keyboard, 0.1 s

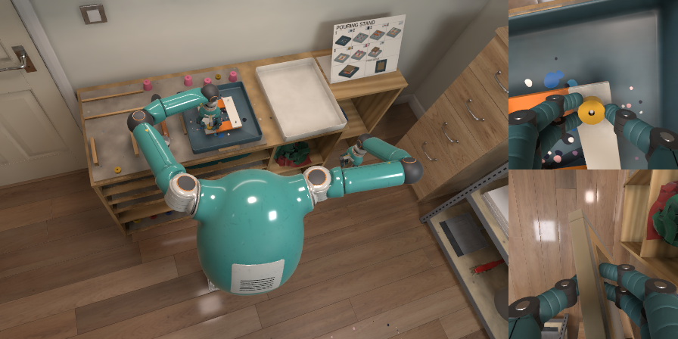R 635 1490 812, 0 100 1, -38 -1 92, 9, tips 0 -13 144, 12 13 146, -12 11 146. L -29 1403 934, 0 100 0, -100 0 -10, 21, tips 0 19 146, 12 -19 147, -12 -18 147. Base. Camera 1476, 11 88 46, 99 -13 0

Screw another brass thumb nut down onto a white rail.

R> x8 L> e10 x18 thumb 0 -2 -2 index 0 2 -1 middle 0 3 -1
